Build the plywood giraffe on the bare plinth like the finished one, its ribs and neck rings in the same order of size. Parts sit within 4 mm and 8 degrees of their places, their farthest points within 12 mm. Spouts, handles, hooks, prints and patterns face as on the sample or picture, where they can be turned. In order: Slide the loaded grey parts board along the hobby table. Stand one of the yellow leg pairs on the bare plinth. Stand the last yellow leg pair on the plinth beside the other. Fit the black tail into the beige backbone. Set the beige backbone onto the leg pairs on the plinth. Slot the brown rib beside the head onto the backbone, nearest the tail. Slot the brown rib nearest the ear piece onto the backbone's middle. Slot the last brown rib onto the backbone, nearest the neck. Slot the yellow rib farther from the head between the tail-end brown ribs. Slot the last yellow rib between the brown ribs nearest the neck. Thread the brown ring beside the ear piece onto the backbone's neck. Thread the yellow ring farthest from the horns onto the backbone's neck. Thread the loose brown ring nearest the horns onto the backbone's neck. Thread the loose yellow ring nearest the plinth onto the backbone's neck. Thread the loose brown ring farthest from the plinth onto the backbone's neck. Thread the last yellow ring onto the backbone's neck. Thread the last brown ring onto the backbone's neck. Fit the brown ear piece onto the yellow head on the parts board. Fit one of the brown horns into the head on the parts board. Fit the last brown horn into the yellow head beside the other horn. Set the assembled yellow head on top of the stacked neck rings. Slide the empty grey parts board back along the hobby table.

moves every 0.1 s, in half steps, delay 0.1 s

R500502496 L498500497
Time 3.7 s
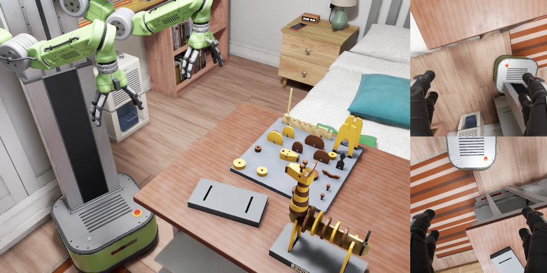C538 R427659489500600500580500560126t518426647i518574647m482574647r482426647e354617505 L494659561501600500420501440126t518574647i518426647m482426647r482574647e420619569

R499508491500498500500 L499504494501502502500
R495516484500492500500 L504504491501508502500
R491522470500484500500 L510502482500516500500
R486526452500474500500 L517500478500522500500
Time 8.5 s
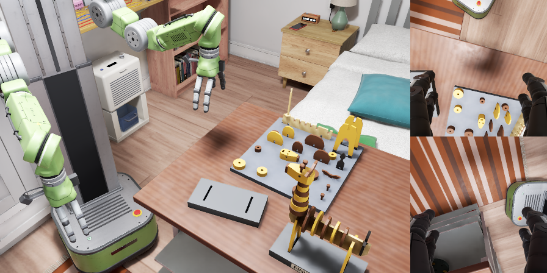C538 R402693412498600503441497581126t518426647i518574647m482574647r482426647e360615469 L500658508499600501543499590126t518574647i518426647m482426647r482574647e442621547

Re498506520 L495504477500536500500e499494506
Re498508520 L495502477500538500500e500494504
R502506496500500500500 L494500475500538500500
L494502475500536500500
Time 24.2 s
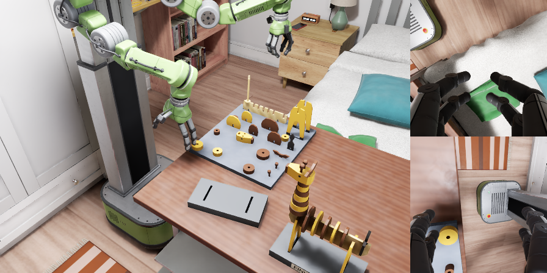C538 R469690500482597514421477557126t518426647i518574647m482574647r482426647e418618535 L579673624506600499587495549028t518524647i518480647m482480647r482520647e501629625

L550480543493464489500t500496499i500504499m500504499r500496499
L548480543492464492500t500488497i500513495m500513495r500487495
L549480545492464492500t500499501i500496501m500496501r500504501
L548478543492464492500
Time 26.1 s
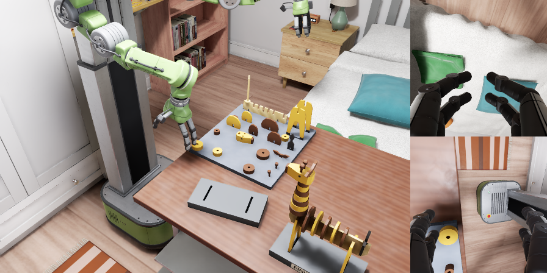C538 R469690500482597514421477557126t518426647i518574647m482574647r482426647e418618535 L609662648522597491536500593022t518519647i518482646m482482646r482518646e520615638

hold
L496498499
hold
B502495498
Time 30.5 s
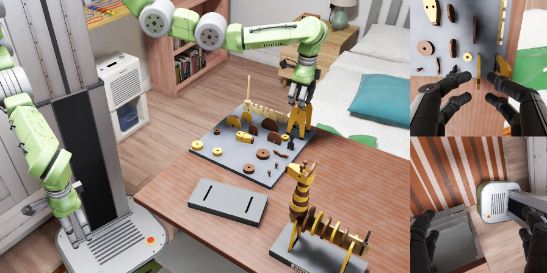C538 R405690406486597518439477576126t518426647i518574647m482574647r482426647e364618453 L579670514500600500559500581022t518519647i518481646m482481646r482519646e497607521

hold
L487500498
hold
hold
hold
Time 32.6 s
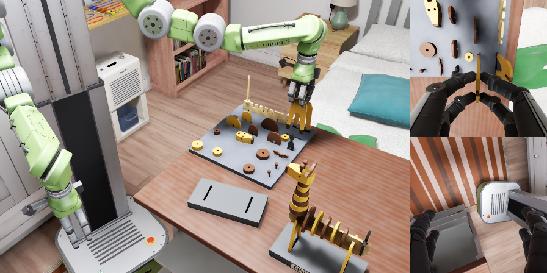C538 R405690406486597518439477576126t518426647i518574647m482574647r482426647e364618453 L577666513500600500562500578002t518508647i518490647m482490647r482508646e496607520

L446442425501532502500t500488494i500519491r500485492
L444462417501536502500m500517492
L442484413499538503500t500488494
L443502415499538503500
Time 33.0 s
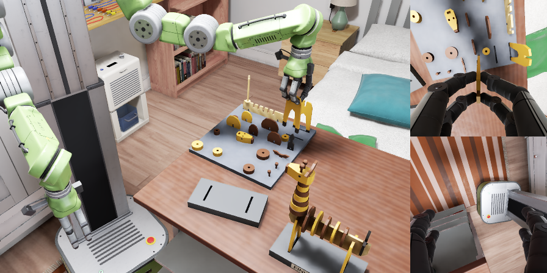C538 R405690406486597518439477576126t518426647i518574647m482574647r482426647e364618453 L568655497501600500579499561000t518507647i518491647m482492646r482508646e490606514

L444512417501538502500
L444516417500538500500
L443518418498538501500
L444520419498538501500
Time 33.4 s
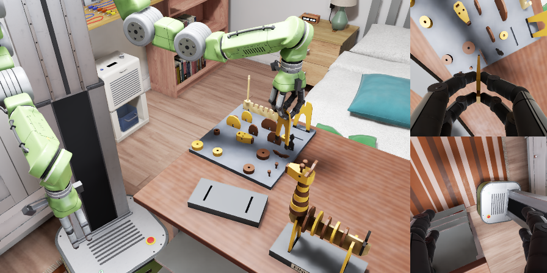C538 R405690406486597518439477576126t518426647i518574647m482574647r482426647e364618453 L557658479501600501593499537000t518507647i518491647m482492646r482508646e484609506

L445518418500538500500
Re509496504 L444518417500538500500e504516475
L447518417498536501500
L447520417498536501500
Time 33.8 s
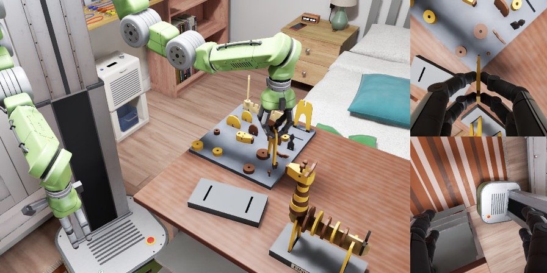C538 R405690406486597518439477576126t518426647i518574647m482574647r482426647e364618453 L546662461500600500600500509000t518507647i518491647m482492646r482508646e478613499

L448516419500538500500
L445518421500538500500
L449516425498534501500
L453516432498530501500
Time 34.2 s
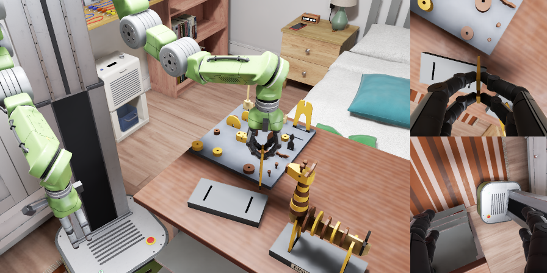C538 R405690406486597518439477576126t518426647i518574647m482574647r482426647e364618453 L536666444500600500598500482000t518507647i518491647m482492646r482508646e474615491

L462514444499526498500
L469512458499520498500
L480510472500512500500
L488510486500508500500
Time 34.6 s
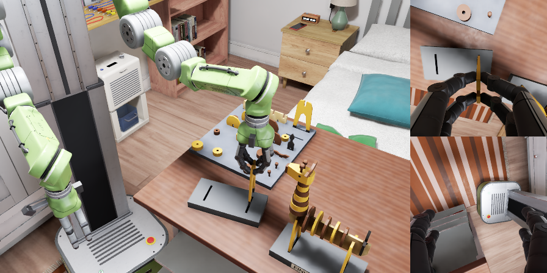C538 R405690406486597518439477576126t518426647i518574647m482574647r482426647e364618453 L529669433501600500594500465000t518507647i518491647m482492646r482508646e472614485

L493506495
hold
hold
hold
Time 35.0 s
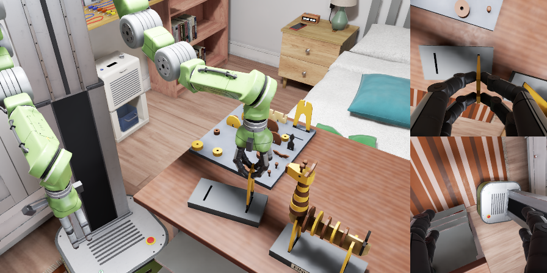C538 R405690406486597518439477576126t518426647i518574647m482574647r482426647e364618453 L529670432501600500593499463000t518507647i518491647m482492646r482508646e471615484

hold
L496500500499502503500
hold
L497500499499502503500
hold
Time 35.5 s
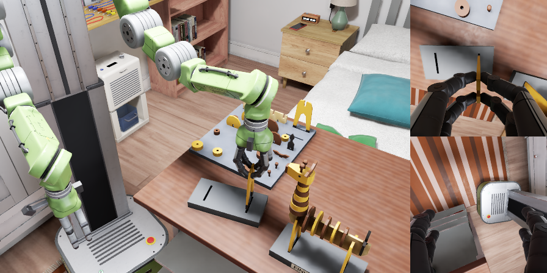C538 R405690406486597518439477576126t518426647i518574647m482574647r482426647e364618453 L529670431499600499592501462000t518507647i518491647m482492646r482508646e472614484

L496500500500502500500
hold
L496498500
hold
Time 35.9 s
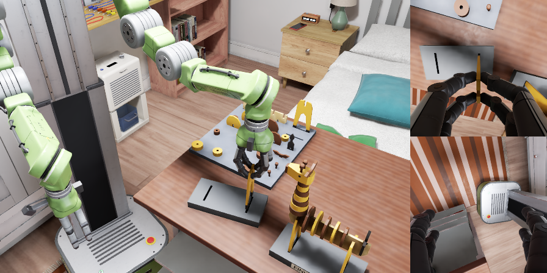C538 R405690406486597518439477576126t518426647i518574647m482574647r482426647e364618453 L529670431499600499592501461000t518507647i518491647m482492646r482508646e472614484

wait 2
L496502500
L497508502
L497510502
L496510500
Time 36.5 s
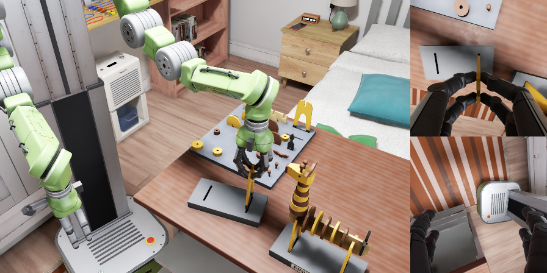C538 R405690406486597518439477576126t518426647i518574647m482574647r482426647e364618453 L529671431499600499592501461000t518507647i518491647m482492646r482508646e472614484

L496512500
L496512500
L497512502
L496510500
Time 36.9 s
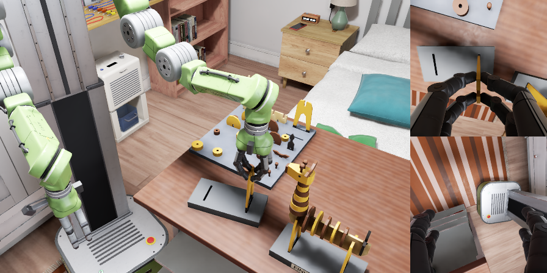C538 R405690406486597518439477576126t518426647i518574647m482574647r482426647e364618453 L529673432499600499592501461000t518507647i518491647m482492646r482508646e472615484

L496510500
L496510500
L496512500
L496512500
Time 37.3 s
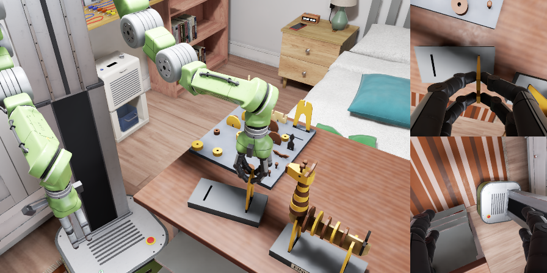C538 R405690406486597518439477576126t518426647i518574647m482574647r482426647e364618453 L529676432499600499592501461000t518507647i518491647m482492646r482508646e472616484

L496510500
hold
hold
hold
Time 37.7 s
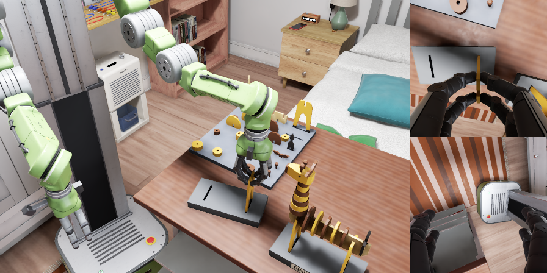C538 R405690406486597518439477576126t518426647i518574647m482574647r482426647e364618453 L529678431499600499592501461000t518507647i518491647m482492646r482508646e472616484

hold
hold
L494500501
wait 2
Lt500489495i500517492m500515493
Lt500495498i500508497m500507497r500493497
L496498500t500501500i500500501m500501500r500500501
Li500499500m500499500r500501500
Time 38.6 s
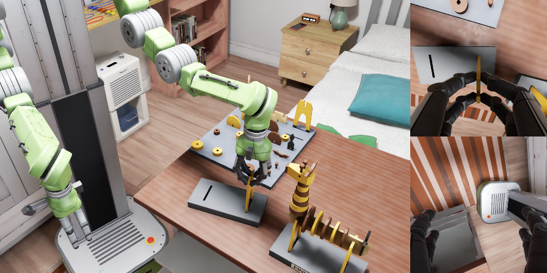C538 R405690406486597518439477576126t518426647i518574647m482574647r482426647e364618453 L529678431499600499592501461001t518508647i518491647m482492647r482509646e472617485

Lt500501500i500498500m500499500r500501500
Lt500501499i500498499m500498499r500502499
L497498502t500503499i500497499m500497499r500503499
L497486502t500505500i500496500m500495500r500505500
L496474500i500497500
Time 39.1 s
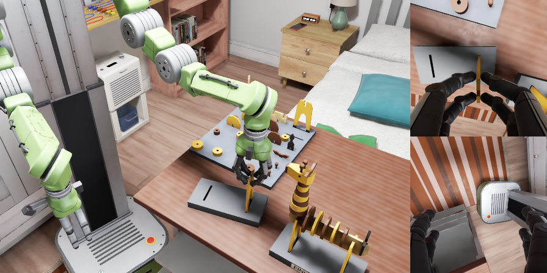C538 R405690406486597518439477576126t518426647i518574647m482574647r482426647e364618453 L529677432499600499592501461007t518511646i518488647m482489646r482512646e472617485

L497458502r500502500
L499448507500498500500t500503500i500498500m500497500r500502500
L511454524499490498500t500504500i500496500m500496500r500504501
L524470546499482498500
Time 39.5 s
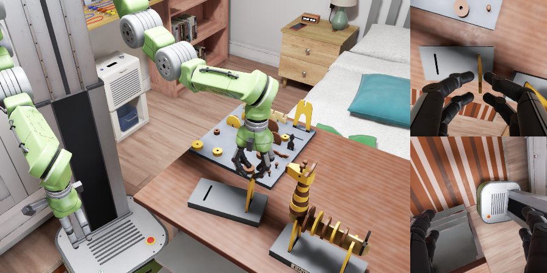C538 R405690406486597518439477576126t518426647i518574647m482574647r482426647e364618453 L529669432499600499592501462014t518515647i518485647m482485647r482515646e472614485

L536486569498472497500t500502500
L544494583498466497500r500501500
L547498588495464496500
L547500588495464496500
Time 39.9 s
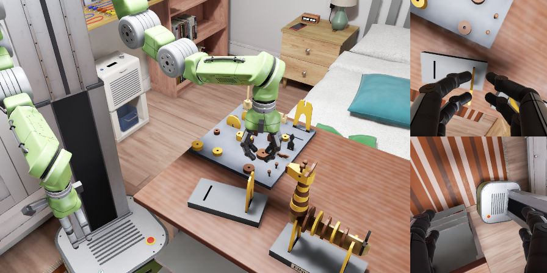C538 R405690406486597518439477576126t518426647i518574647m482574647r482426647e364618453 L537665445502600497598498480021t518518647i518482647m482482647r482519647e473616493

L548500590497464495500
L549500587497464495500
L549502587495464496500
L547502588494464497500
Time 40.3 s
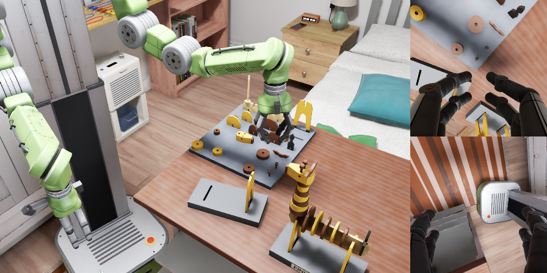C538 R405690406486597518439477576126t518426647i518574647m482574647r482426647e364618453 L549665464506600494600494507021t518518647i518482647m482482647r482519647e475618502

L547500588494464497500
L547502588494464497500
L547502588494464497500
L547500588494466497500
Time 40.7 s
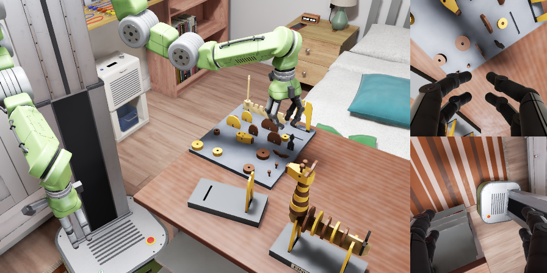C538 R405690406486597518439477576126t518426647i518574647m482574647r482426647e364618453 L560665483510599491594494533021t518518647i518482647m482482647r482519647e479619511

L547500588494466497500
L544500588492464498500
L544500588492464498500
L543500586492464498500
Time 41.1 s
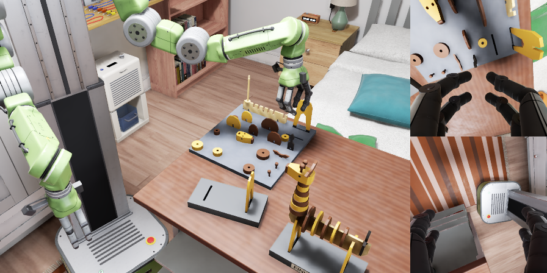C538 R405690406486597518439477576126t518426647i518574647m482574647r482426647e364618453 L572666502514598489582495557021t518518647i518482647m482482647r482519647e484617519

L540502581492468498500
L535504572492472498500
L528506558495476498500
L517508543496482497500
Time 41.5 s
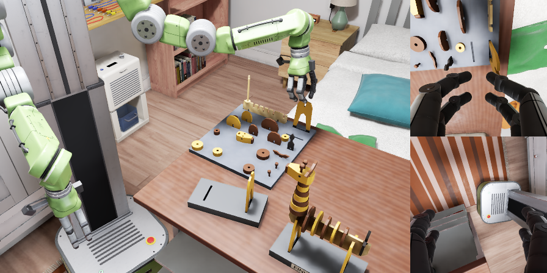C538 R405690406486597518439477576126t518426647i518574647m482574647r482426647e364618453 L581666518517598486568499573021t518518647i518482647m482482647r482519647e490614527

L505512522499490498500
L497512506499496498500
L492508498
hold
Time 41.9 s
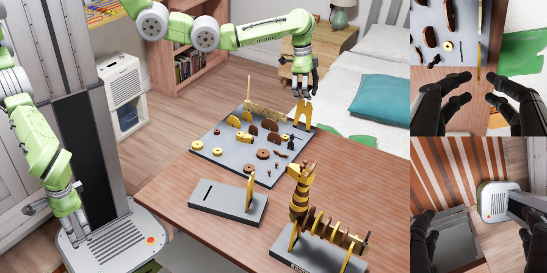C538 R405690406486597518439477576126t518426647i518574647m482574647r482426647e364618453 L586669526519597486559500580021t518518647i518482647m482482647r482519647e492613530

hold
hold
hold
hold
hold
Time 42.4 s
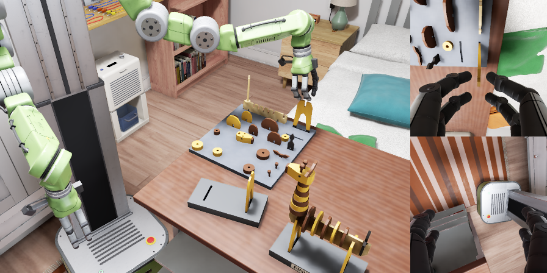C538 R405690406486597518439477576126t518426647i518574647m482574647r482426647e364618453 L586669526519597486559500581021t518518647i518482647m482482647r482519647e492613530

L492498498
hold
L492500498
hold
L492502498
L492514498
L490528499
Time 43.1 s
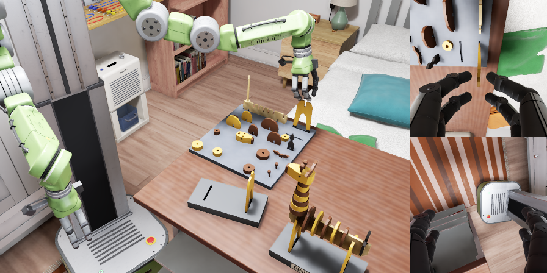C538 R405690406486597518439477576126t518426647i518574647m482574647r482426647e364618453 L586670526519597485559500581021t518518647i518482647m482482647r482519647e492613530

L490534499
L490532499t500497500i500503500m500503500r500497500
L492522498t500494500i500505500m500505500r500494500
L490512499i500505500m500505500
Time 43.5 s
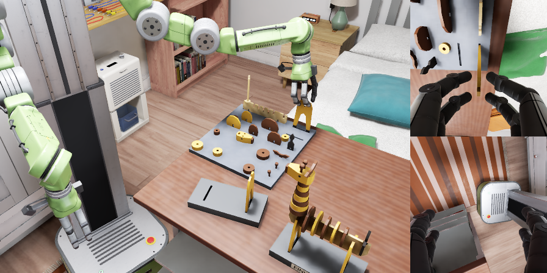C538 R405690406486597518439477576126t518426647i518574647m482574647r482426647e364618453 L586676526519597485559500580020t518518647i518482647m482482647r482518647e492615530

L490504499t500494500i500506500m500505500r500494500
Lt500494500i500506500m500505500r500494500
Lt500495500i500506500m500505500r500494500
L489496497t500494500i500506500m500506500r500494500
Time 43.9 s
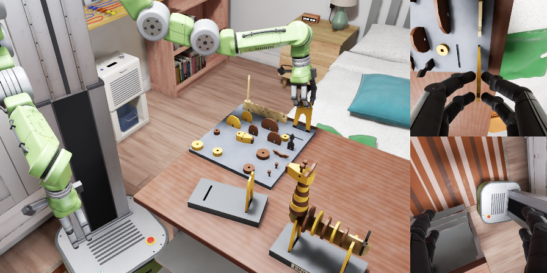C538 R405690406486597518439477576126t518426647i518574647m482574647r482426647e364618453 L587678526519597486559500581006t518510647i518489647m482488647r482511647e492615530

L489484497t500499499i500501499m500503499r500497499
L489470497t500495497i500508496m500507496r500493496
L487450493500496500500t500491495i500514493m500513493r500487493
L479440487501492502500t500487494i500518491m500517492r500483491
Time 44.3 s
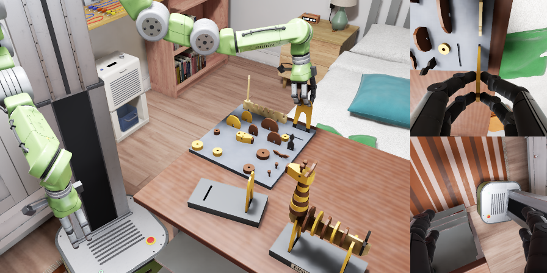C538 R405690406486597518439477576126t518426647i518574647m482574647r482426647e364618453 L586675526520597486559500581003t518508647i518490647m482490647r482509647e492615530

L462446469500482504500
L442462450499472507500
L432474439499464507500t500489495
L430480436501462506500
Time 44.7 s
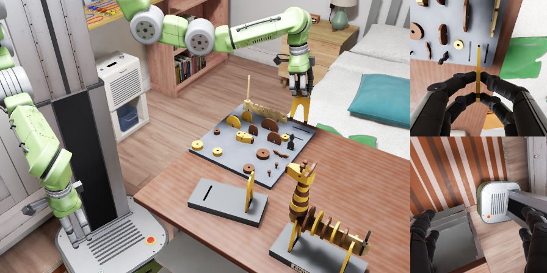C538 R405690406486597518439477576126t518426647i518574647m482574647r482426647e364618453 L580664520519597488548501588000t518507646i518491646m482491646r482508646e487615527

L429486434501460506500
L430492436499460507500
L428500437499462507500
L428506437501462506500
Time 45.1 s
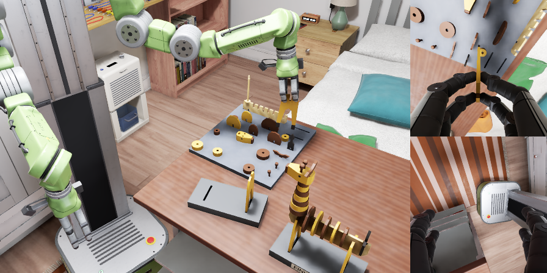C538 R405690406486597518439477576126t518426647i518574647m482574647r482426647e364618453 L566661507518598494521502598000t518507646i518491646m482491646r482508646e476617521

L430510436503460505500
L429510434503460505500
L427510435502462503500
L428510437501462502500
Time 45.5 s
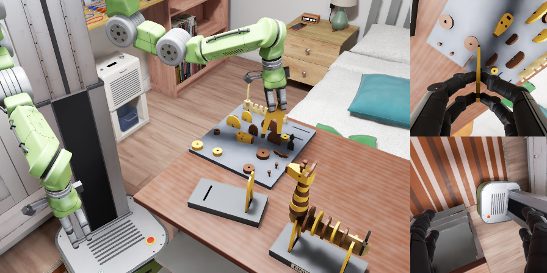C538 R405690406486597518439477576126t518426647i518574647m482574647r482426647e364618453 L552662494516599501492501600000t518507646i518491646m482491646r482508646e467618516

L429510439501460502500
L430512436501460502500
L430510436501460502500
L430510436501460502500
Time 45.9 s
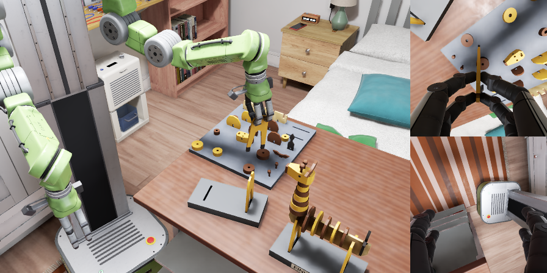C538 R405690406486597518439477576126t518426647i518574647m482574647r482426647e364618453 L538664481515599506464500593000t518507646i518491646m482491646r482508646e459617512

L431510438503462501500
L431510438503462498500
L431508438503460498500
L429508439502460499500
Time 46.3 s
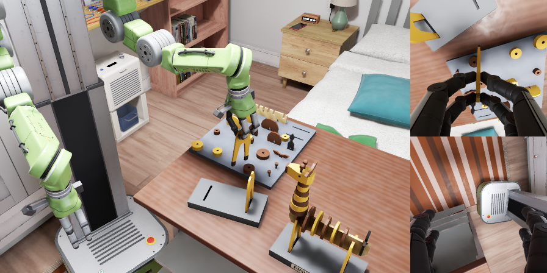C538 R405690406486597518439477576126t518426647i518574647m482574647r482426647e364618453 L524666468513598512439498579000t518507646i518491646m482491646r482508646e454615507

L431508438501460497500
L432510439503462496500
L436508442503464496500
L440508446503466496500
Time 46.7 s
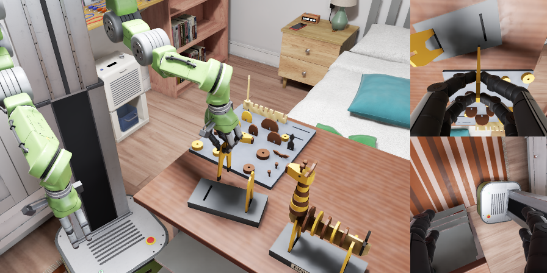C538 R405690406486597518439477576126t518426647i518574647m482574647r482426647e364618453 L510668455511598518419498559000t518507646i518491646m482491646r482508646e451611501

L450506455503472496500
L462506464501478497500
L473506476500486500500
L483506486500492500500
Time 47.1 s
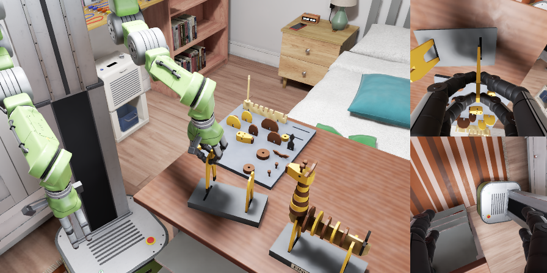C538 R405690406486597518439477576126t518426647i518574647m482574647r482426647e364618453 L499669445510597522409500541000t518507646i518491646m482491646r482508646e450608495

L490504494500496500500
hold
hold
hold
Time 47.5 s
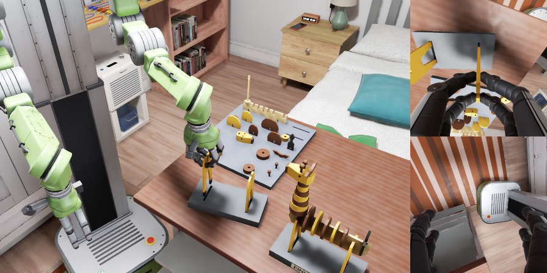C538 R405690406486597518439477576126t518426647i518574647m482574647r482426647e364618453 L497670443509597522407500537000t518507646i518491646m482491646r482508646e450607493

L497504499
L499510498
L498514497
L496512497
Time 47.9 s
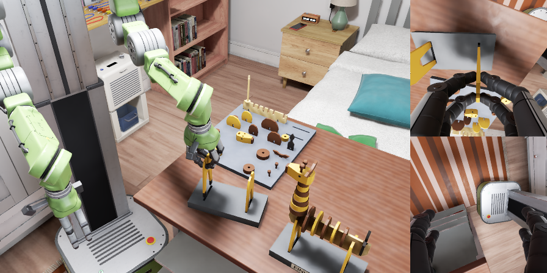C538 R405690406486597518439477576126t518426647i518574647m482574647r482426647e364618453 L498671443509597522407500537000t518507646i518491646m482491646r482508646e450608493

L496512500
L497512499
L497512499
L497512499
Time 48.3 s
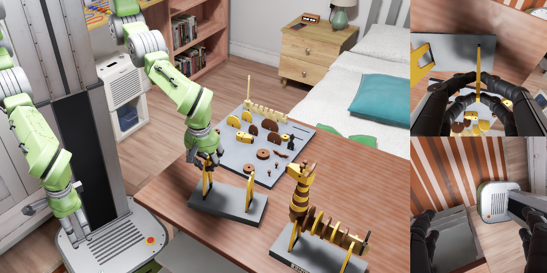C538 R405690406486597518439477576126t518426647i518574647m482574647r482426647e364618453 L498674443509597522407500537000t518507646i518491646m482491646r482508646e450609493

L497512499
L497512499
L496512497r500485493
L497512499
